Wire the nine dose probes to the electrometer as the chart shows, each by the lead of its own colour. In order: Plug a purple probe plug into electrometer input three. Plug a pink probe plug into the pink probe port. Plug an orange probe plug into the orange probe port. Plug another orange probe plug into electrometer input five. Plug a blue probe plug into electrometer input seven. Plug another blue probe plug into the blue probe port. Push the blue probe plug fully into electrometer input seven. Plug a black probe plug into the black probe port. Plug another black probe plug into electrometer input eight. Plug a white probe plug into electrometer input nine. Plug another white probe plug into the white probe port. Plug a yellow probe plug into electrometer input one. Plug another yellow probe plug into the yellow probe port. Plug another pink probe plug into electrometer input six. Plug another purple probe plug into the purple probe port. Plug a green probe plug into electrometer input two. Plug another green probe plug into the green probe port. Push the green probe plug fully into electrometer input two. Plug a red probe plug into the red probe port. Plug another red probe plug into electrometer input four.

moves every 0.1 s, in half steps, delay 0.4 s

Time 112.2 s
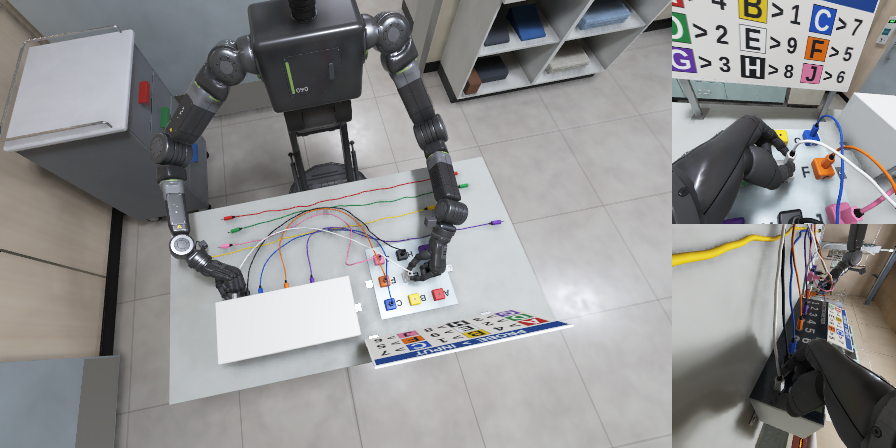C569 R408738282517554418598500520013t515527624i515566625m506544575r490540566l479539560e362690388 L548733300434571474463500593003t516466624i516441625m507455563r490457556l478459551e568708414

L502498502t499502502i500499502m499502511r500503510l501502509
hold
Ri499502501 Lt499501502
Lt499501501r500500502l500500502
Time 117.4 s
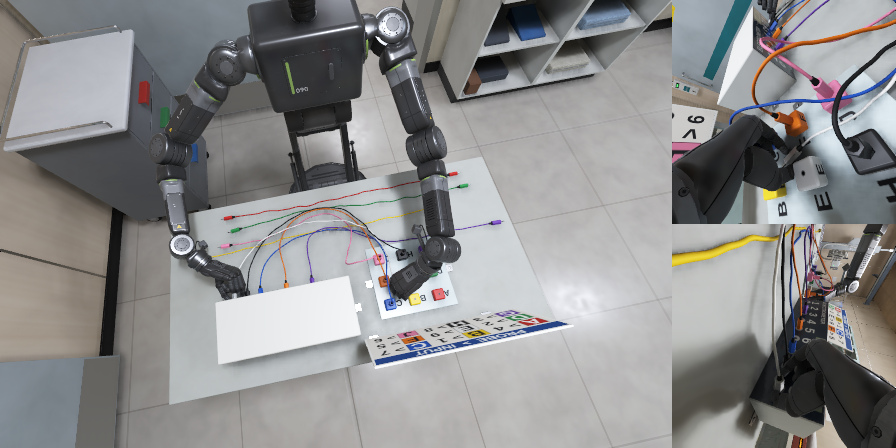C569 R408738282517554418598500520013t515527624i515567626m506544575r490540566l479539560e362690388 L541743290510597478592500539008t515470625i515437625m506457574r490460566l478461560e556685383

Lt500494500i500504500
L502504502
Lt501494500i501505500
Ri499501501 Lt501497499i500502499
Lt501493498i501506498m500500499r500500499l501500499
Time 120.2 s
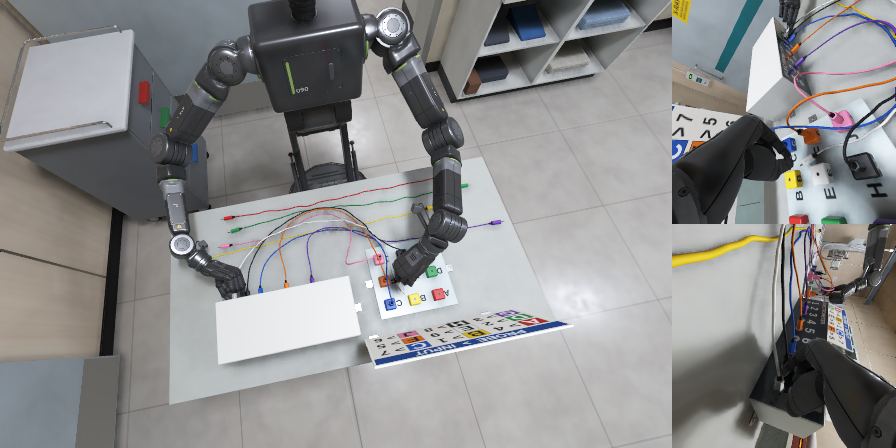C569 R408738282517554418598500520013t515527624i515567626m506544574r490540566l479539560e362690388 L541723297512597478588500548000t515459625i516446626m506456574r490460566l478461559e570687392

L526464495502518502500
L526464495502516500500
L521470496502514500500
L515476497502510500500i500499500
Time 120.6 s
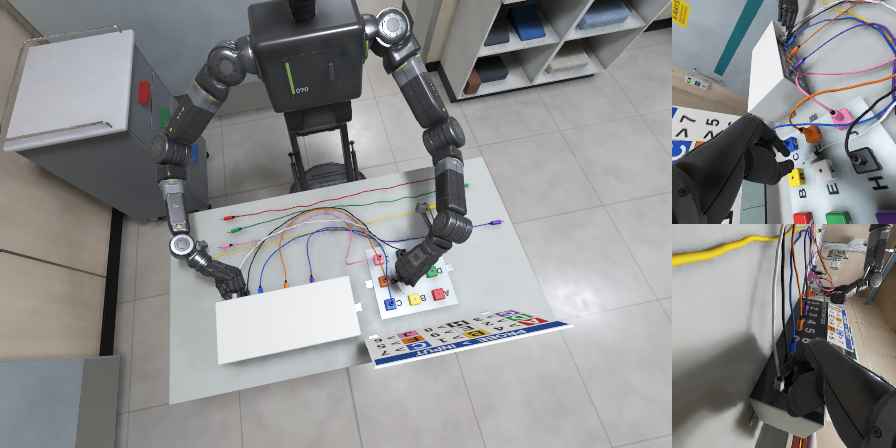C569 R408738282517554418598500520013t515527624i515567626m506544574r490540566l479539560e362690388 L543720297511597478590500544002t515465624i516440626m506456574r490460566l478461559e570684390

L508486500500506500500
hold
L504498503
hold
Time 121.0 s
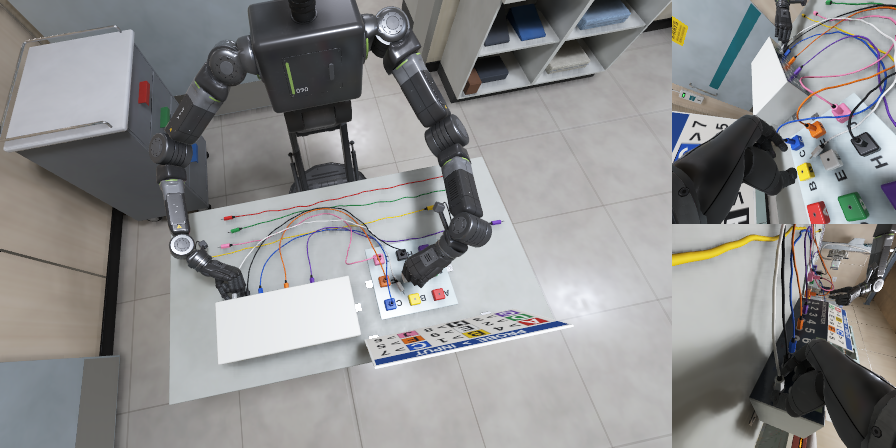C569 R408738282516554418598500520013t515527624i515567626m506544574r490540566l479539560e362690388 L548713295507597478595500533017t515475624i515431625m506456575r490460566l478461559e569678386

hold
Lt500502501i499497501
Lt500511502i499487502
Lt500524502i499474501
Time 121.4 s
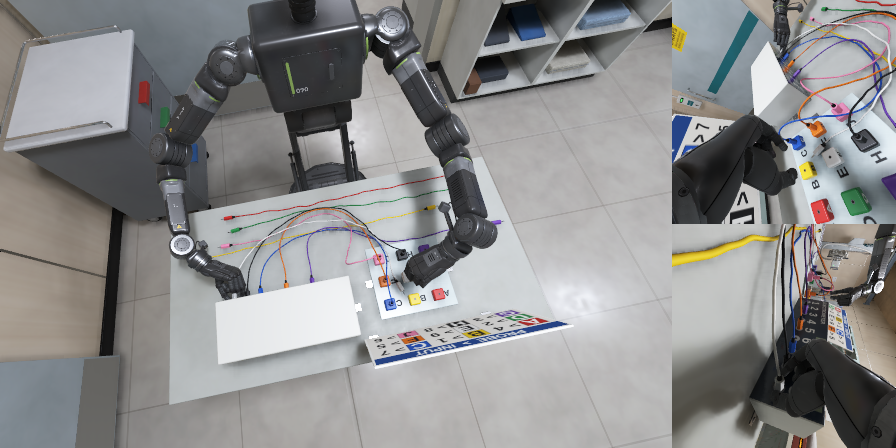C569 R408738282517554418598500520013t515527624i515567626m506544574r490540566l479539560e362690388 L549712295507597478595500530017t515476624i515431625m506456575r490460566l478461559e569676385

Lt500531499i500469498
Lt501526496i501477496
Li501488497
Lt500506498
hold
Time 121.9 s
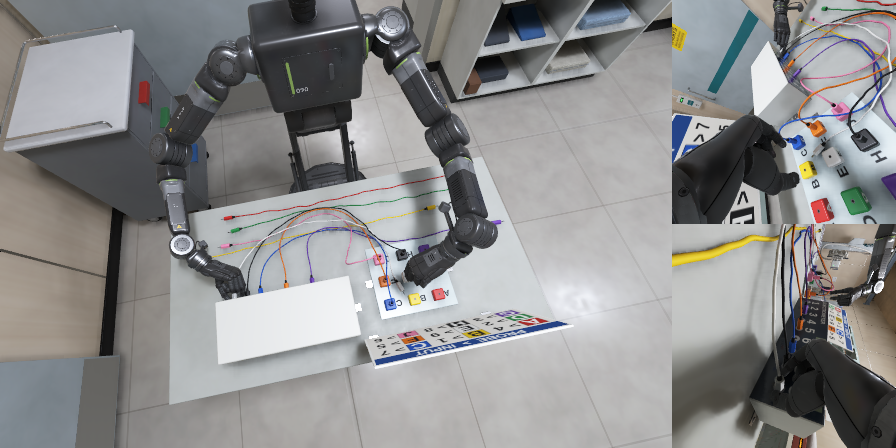C569 R408738282517554418598500520013t515527624i515567626m506544574r490540566l479539560e362690388 L549712295507597478595500530034t515486626i514418628m506456574r490460566l478461559e569676385

Lt500497501i500501500
Lt500489502i500506502
Lt500485501i500511502
Lt500487498i500515499
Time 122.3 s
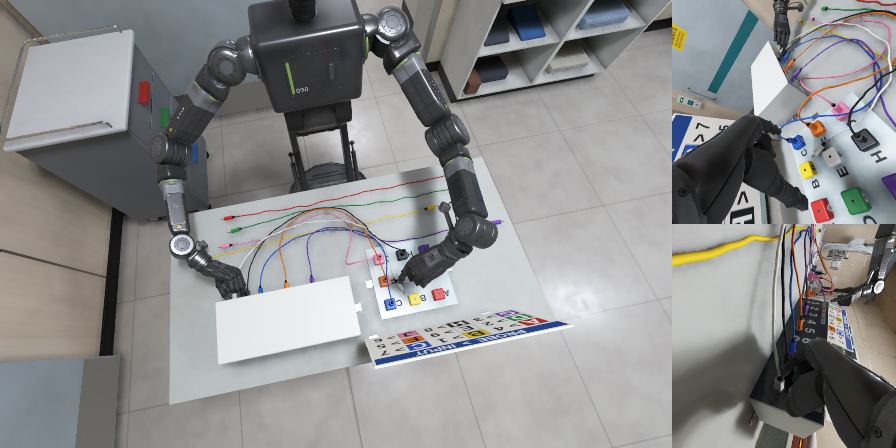C569 R408738282516554418598500520013t515527624i515567626m506544574r490540566l479539560e362690388 L549712295507597478595500530071t515511623i515394624m506456574r490460566l478461559e569676385

Lt500490494i500512497
L500498500t500490487i500509491
L498498500t501490484i501510484
L496498499t501491488i501511486
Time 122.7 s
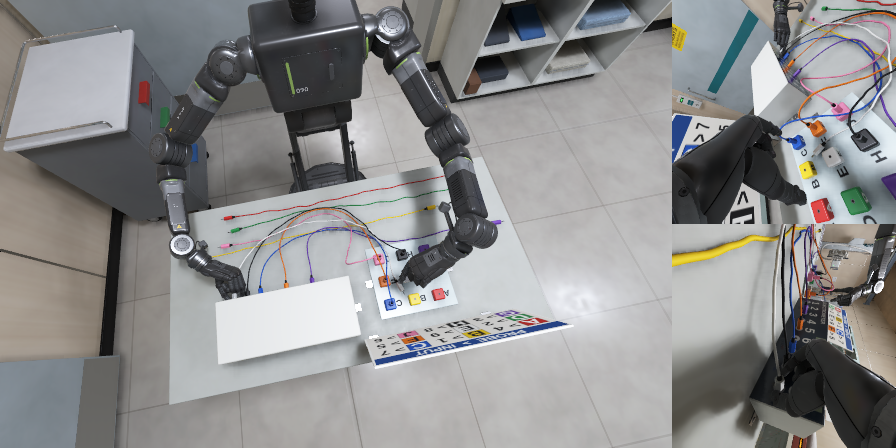C569 R408738282517554418598500520013t515527624i515567626m506544574r490540566l479539560e362690388 L549712295507597478595500530059t515502625i515400625m506456574r490460566l478461559e569676385

L496498501t501489493i501510491
L496498501t501490498i501510498
L496500499t500494499i500506499
L496500499t500499500i500505500
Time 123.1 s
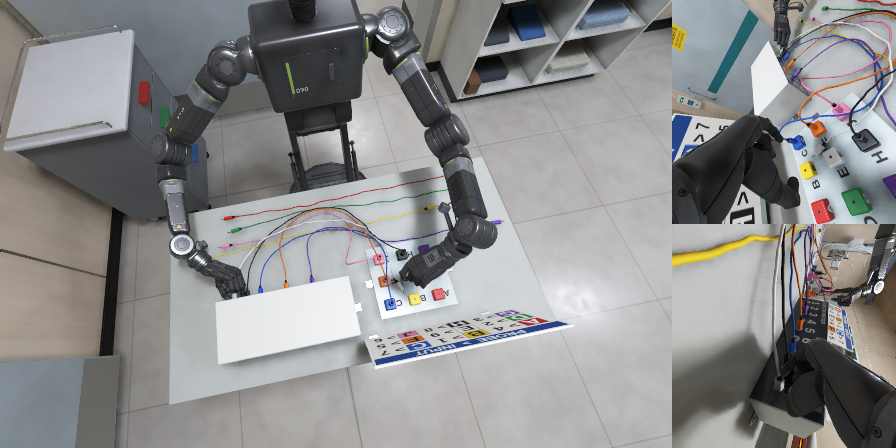C569 R408738282516554418598500520013t515527624i515567626m506544574r490540566l479539560e362690388 L549712295507597478595500530036t516488613i516417617m506456574r490460566l478461559e568676385

L494500499i500503500
L494500499t500501500
L494500499t500497500
L494502499t500498499i500503499m500500499r500500499
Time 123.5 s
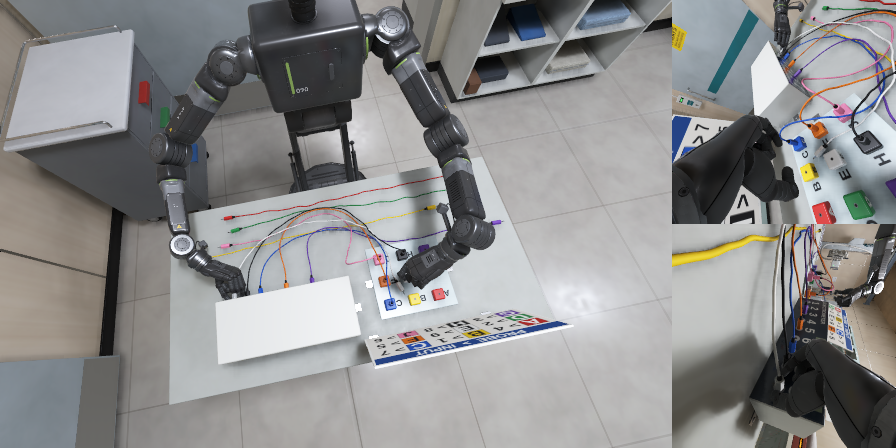C569 R408738282517554418598500520013t515527624i515567626m506544574r490540566l479539560e362690388 L548712294507597478595500530020t517477607i517428608m506456574r490460566l478461559e568676384

L492504498t501500500i500500499m500500499r500499500
L492504498t501500500m500500501
L494506499t501499500i500499500m500500501
L494508499t500498500
